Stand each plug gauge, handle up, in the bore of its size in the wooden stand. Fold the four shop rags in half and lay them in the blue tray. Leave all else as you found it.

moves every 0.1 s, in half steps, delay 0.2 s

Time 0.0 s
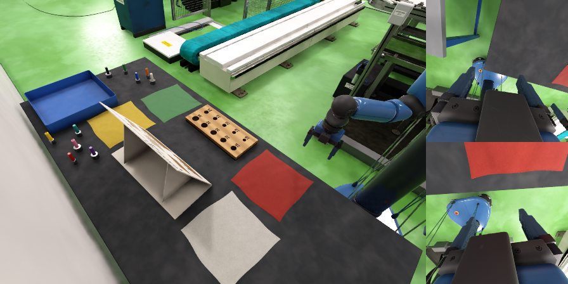C549 R613679396500600500423500564094e690633414 L657650296500600500423500564094e727617326

hold
L503504497
L508512494
L522528487
L533542478
L548548473
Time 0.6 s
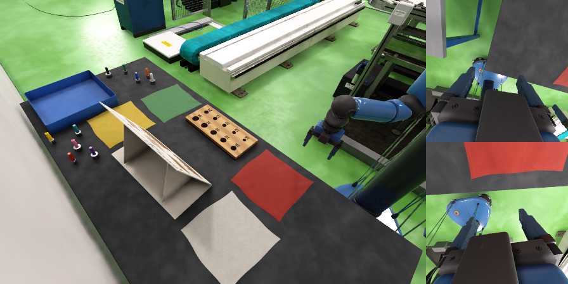C549 R613679396500600500423500564094e690633414 L658652295500600500423500564094e727617325

L562548469
L575540469
L585528471
L590518473
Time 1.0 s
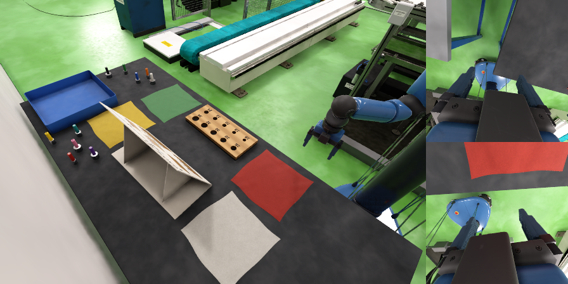C549 R613679396500600500423500564094e690633414 L668662290500600500423500564094e737622326

L594514474
L597512473
L595512472
L594512474
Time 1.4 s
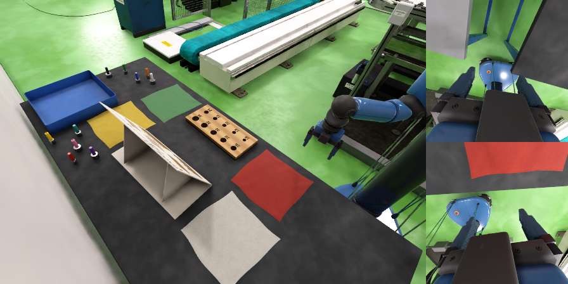C549 R613679396500600500423500564094e690633414 L690667283499600500423499564094e751628329

L595510477
L597508479
L597508484
L599506491
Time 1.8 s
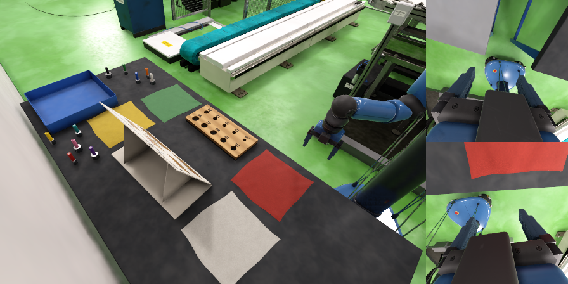C549 R613679396500600500423500564094e690633414 L709669278499600500423499564094e763631333

L599504495
L600502500
L600502500
L600502500
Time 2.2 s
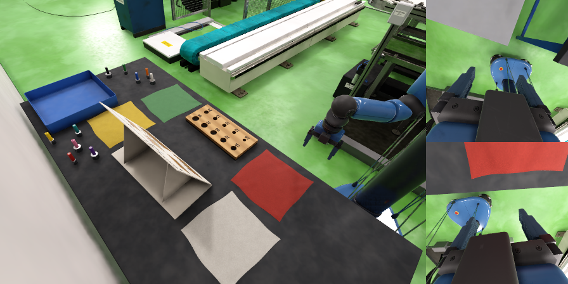C549 R613679396500600500423500564094e690633414 L734670276499600500423499564094e772633341

L601502502
L599502502
L600502500
L602502500
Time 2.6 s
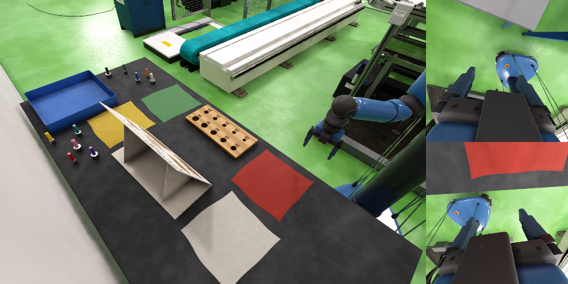C549 R613679396500600500423500564094e690633414 L756671276499600500423499564094e776633350

L601502502
L593502501
L583502500
L565502498
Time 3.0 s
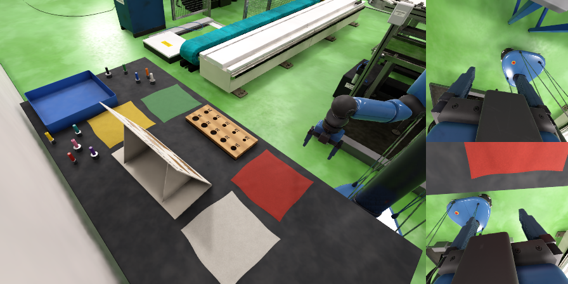C549 R613679396500600500423500564094e690633414 L778671277499600500423499564094e774633354

L543500498
L522500499
hold
hold
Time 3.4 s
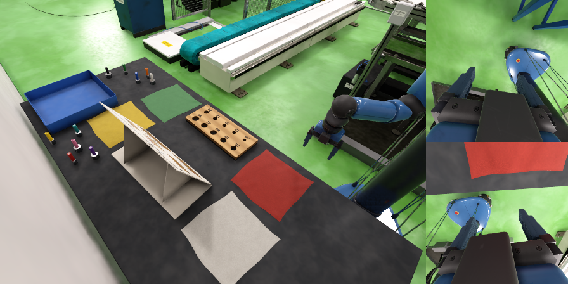C549 R613679396500600500423500564094e690633414 L790672277499600500423499564094e773633353

hold
B500499500
B500496500
B500493501
L499498502 B501489501
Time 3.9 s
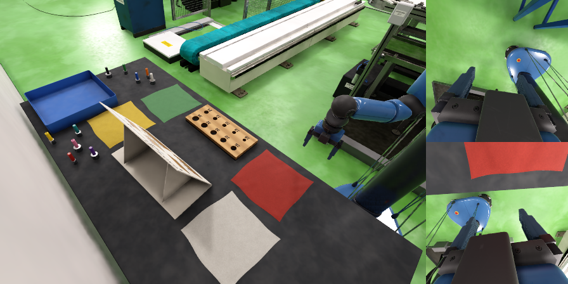C549 R613679396500600500423500564094e690633414 L790672277500600500423500564094e773633352

B501485501
B501481502
B501478502
B501475502
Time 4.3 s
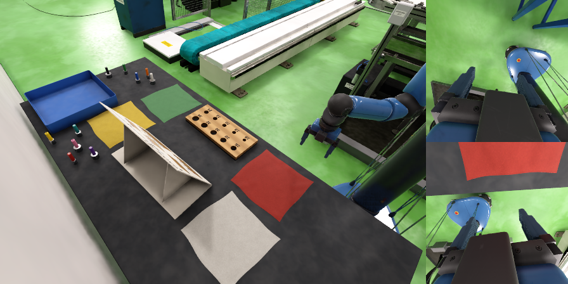C549 R609679399500600500423500563094e686633416 L787672280500600500423500563094e769633355

B501471502
B501468503
B502465503
B502462503
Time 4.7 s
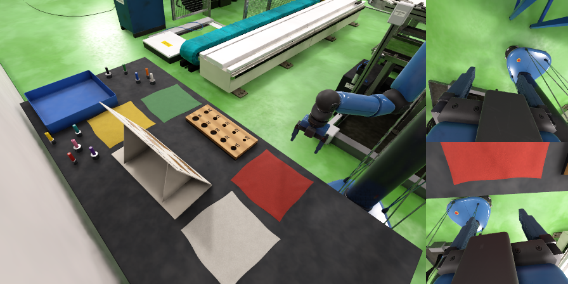C549 R600679405500600500422500563094e677633423 L779672287500600500422500563094e760633362

B502459504
B502456504
B502453504
B502451504
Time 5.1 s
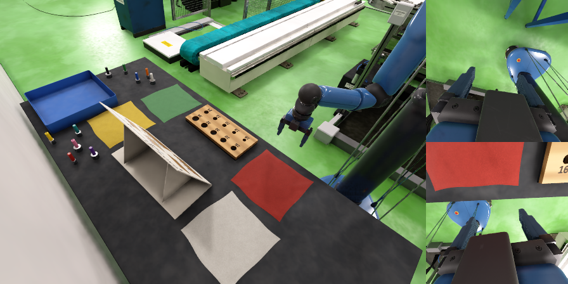C549 R587679413500600500422500562094e663633432 L767672297500600500422500562094e747633372

B503450504
B503447505
B503445505
B502444505
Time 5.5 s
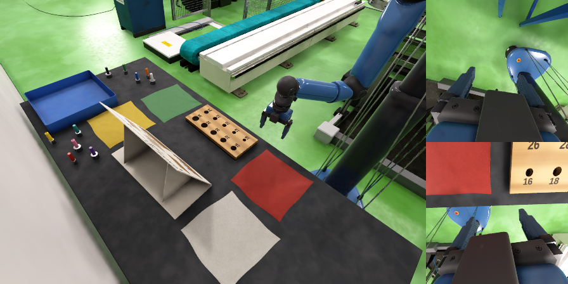C549 R569679424500600500421500561094e645633444 L751672311500600500421500561094e730633385

B503442505
B503440505
B503439505
B503439505
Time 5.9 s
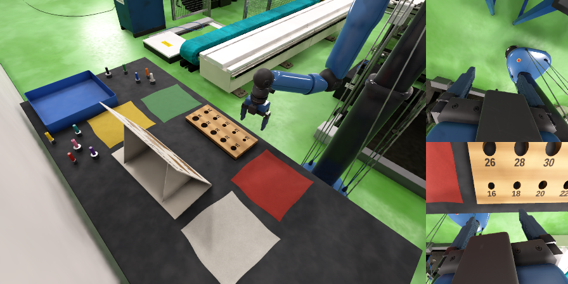C549 R548679436500600500420500560094e624633457 L732672326500600500420500560094e710633400

B503438506
B503437506
B503437505
B503437505
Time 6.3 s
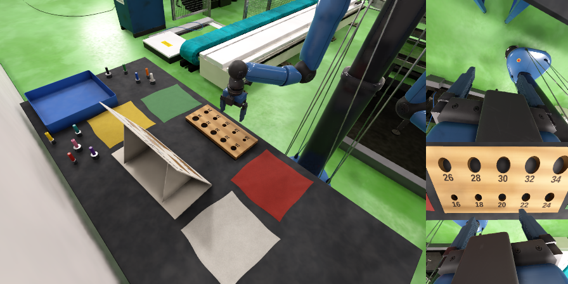C549 R528679448500600500419500559094e601633472 L713672340500600500419500559094e688633416

B503437506
B503438506
B503439505
B503439505
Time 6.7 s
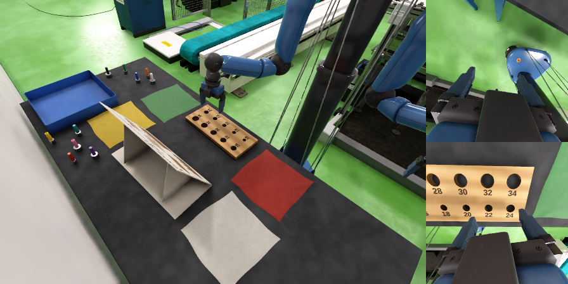C549 R502679462500600500418500557094e577633486 L689672358500600500418500557094e665633432

B503440505
B503442505
B503443505
B502445505
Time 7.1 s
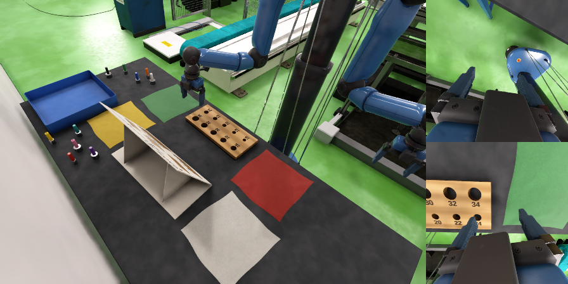C549 R479679475500600500417500556094e554633499 L668672373500600500417500556094e642633446

B502447505
B502449504
B503450504
B503453504
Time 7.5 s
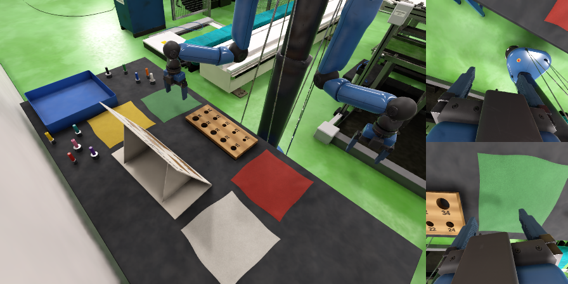C549 R458679485500600500416500554094e533633511 L648671387500600500416500554094e622633460

B502456504
B501459504
B502461504
B502465503
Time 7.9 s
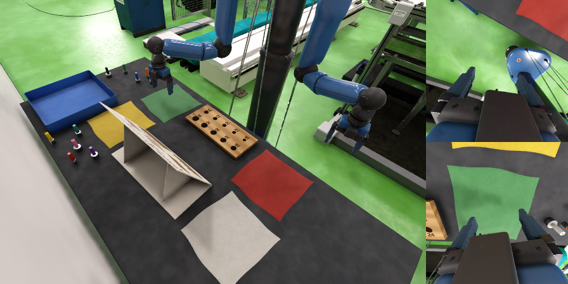C549 R439679494500600500415500553094e514633521 L631671398500600500415500553094e604633471

B501468502
B501471502
B502474503
B501477502
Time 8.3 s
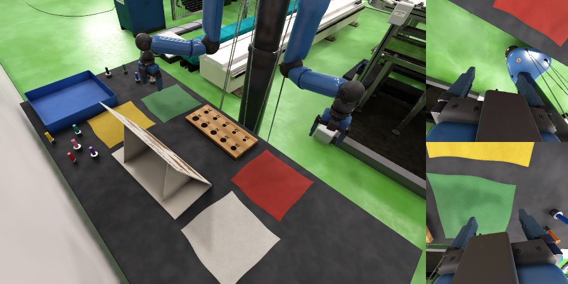C549 R426679501500600500415500553094e500633529 L618671407500600500415500553094e590633479

B501481501
B501485501
B500488501
B500492501
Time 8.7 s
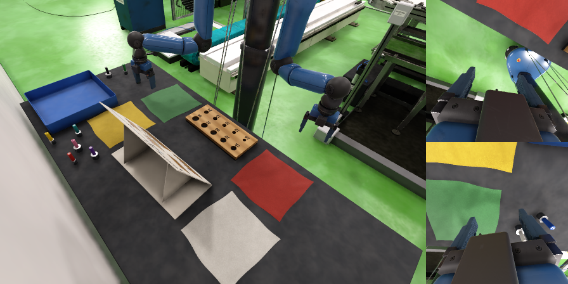C549 R417679505500600500415500552094e491633533 L610671412500600500415500552094e582633484

B500496501
hold
hold
hold
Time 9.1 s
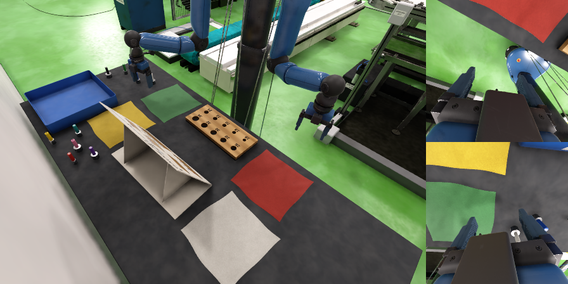C549 R413679507500600500414500552094e487633535 L607671414500600500414500552094e578633486

hold
hold
R500500506500504500497
R502500513500508500500
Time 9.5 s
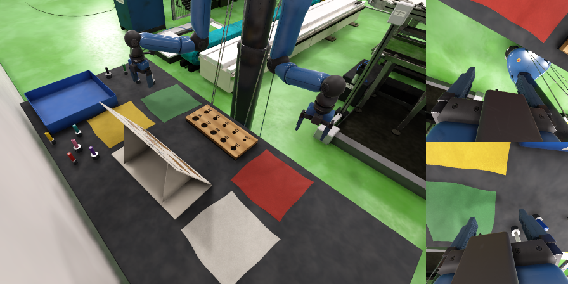C549 R414679507500600500414500552094e487633535 L607672414500600500414500552094e578633486

R503500527500514500500
R505500538500522500481
R508502548500528500500
R508502554500530500483
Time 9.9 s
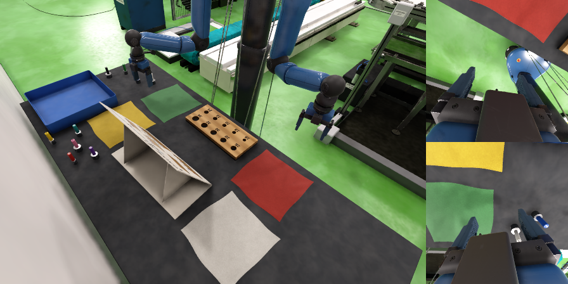C549 R414679509500600500417500555091e489633535 L607672414500600500414500552094e578633486

R508502556500530500500
R506502555500532500489
R506502555502532501500
R508502554502532501492
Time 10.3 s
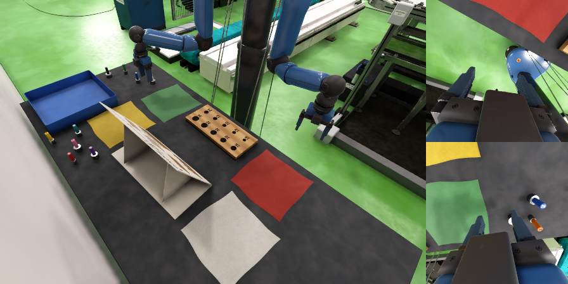C549 R416680520500600500430500572060e493633536 L607672414500600500414500552094e578633486

R508502550500528500500
R504500542500524500497
R503500529502518501500
R502500518502510501500
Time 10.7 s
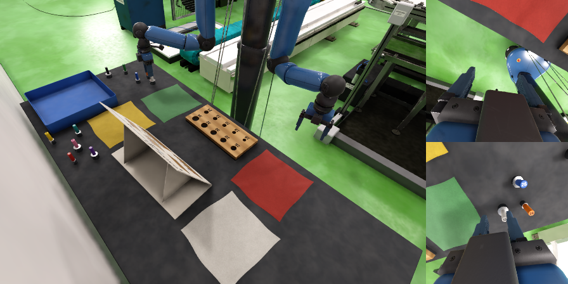C549 R417680533500600499452501588041e496633536 L607672414500600500414500552094e578633486

hold
R501500503
hold
hold
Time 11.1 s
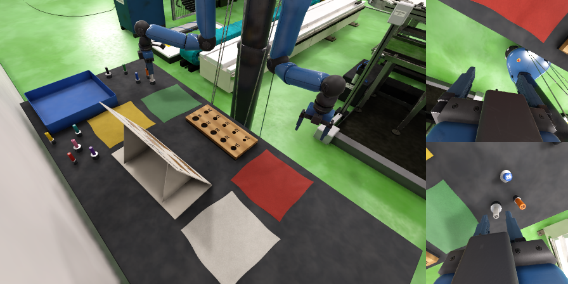C549 R418680537499600500460500592038e497633535 L607672414500600500414500552094e578633486

R500510500
R501524498
R503536497501500498500
R503542499
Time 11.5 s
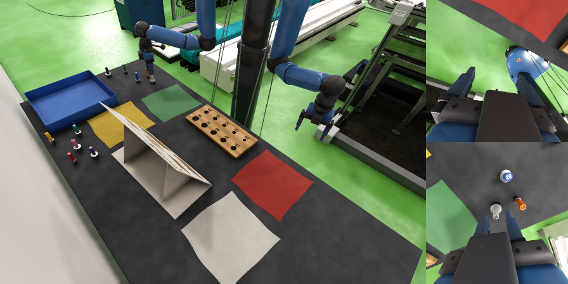C549 R418682538499600500460500592038e497633535 L607672414500600500414500552094e578633486

R501538498
R501528498
hold
R500502500
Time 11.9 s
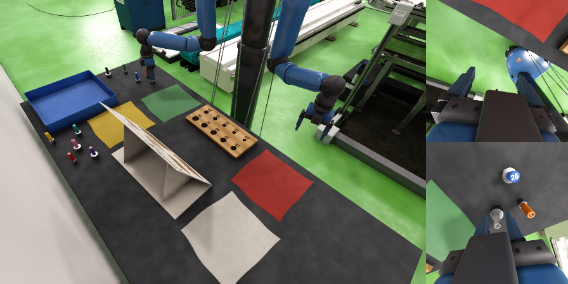C549 R418690537500600500460500592038e498633535 L607672414500600500414500552094e578633486

hold
R500500500500500500462
hold
hold
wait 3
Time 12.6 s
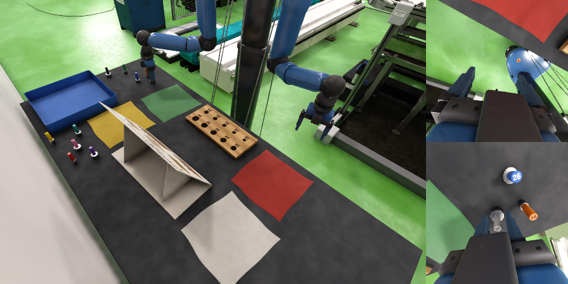C549 R418691537500600500460500592038e498633535 L607672414500600500414500552094e578633486

hold
hold
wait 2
R500490500
R503476499
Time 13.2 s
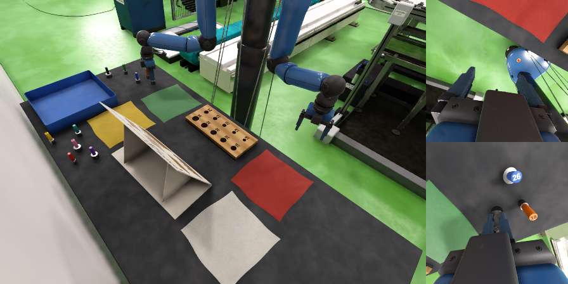C549 R418691537500600500460500592014e498633535 L607672414500600500414500552094e578633486

R506458494
R510448489
R514460484498498499500
R510482489
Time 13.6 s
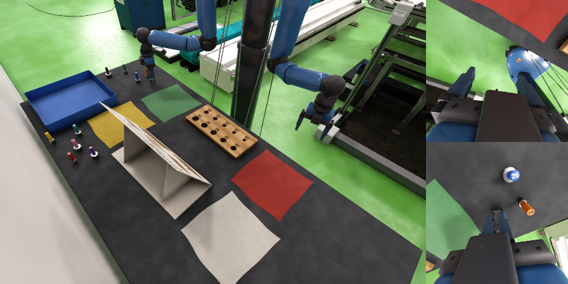C549 R419686536500600500460500592013e499632535 L607672414500600500414500552094e578633486

hold
hold
hold
R500498489500498500500
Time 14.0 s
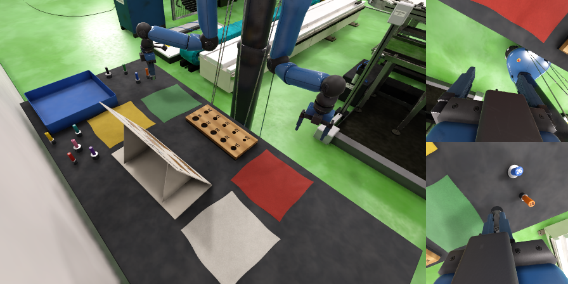C549 R421681534500600500459500591013e500632536 L607672414500600500414500552094e578633486

R501496475
R499494455500494500500
R498492435499492502500
R499490419499490502500
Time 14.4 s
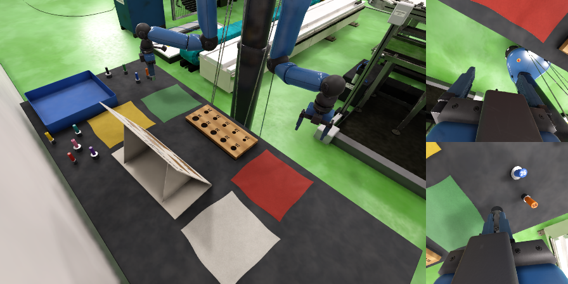C549 R420681532501600500458500591013e499632536 L607672414500600500414500552094e578633486

R505490408500490500500
R512492407500490500500
R520494407498488499500
R529496408498488499500
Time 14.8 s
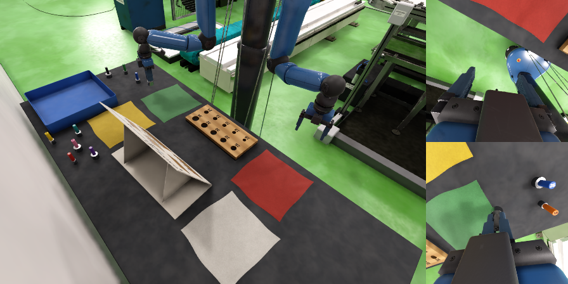C549 R421679515500600501452499588013e496633538 L607672414500600500414500552094e578633486

R534496410498488499500
R540498412498488499500
R543498416498488499500
R550498420498488499500
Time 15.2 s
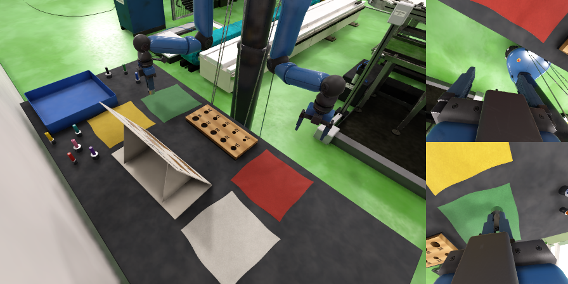C549 R427679494500600501444499583013e493633538 L607672414500600500414500552094e578633486

R556500427498488499500
R563500436500488500500
R572500441500488500500
R578500447498490499500
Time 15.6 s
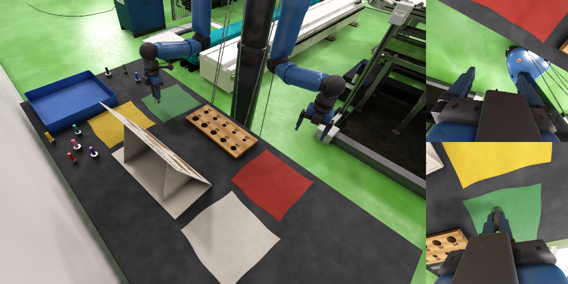C549 R438679477499600500437499577013e490633536 L607672414500600500414500552094e578633486

R583500453499490497500
R586500454499490497500
R588502455498490499500
R588502457498490499500
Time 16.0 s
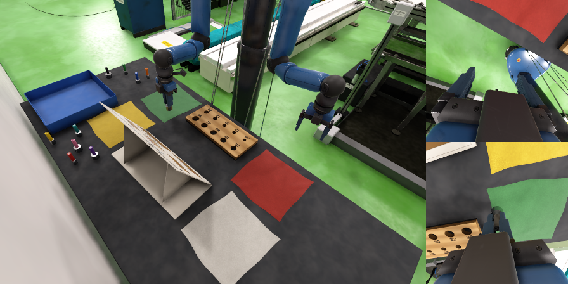C549 R453679466499600501431499573013e489633536 L607672414500600500414500552094e578633486

R588500457501490498500
R588500457501490498500
R586500456498490499500
R577502462499490497500
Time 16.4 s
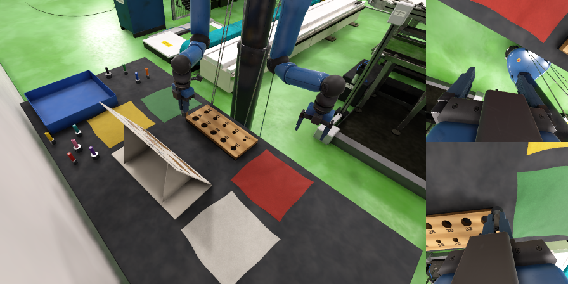C549 R475680455499600501425499566013e488633533 L607672414500600500414500552094e578633486

R567500467501492498500
R547500476500494500500
R528498487498496499500
R513498494
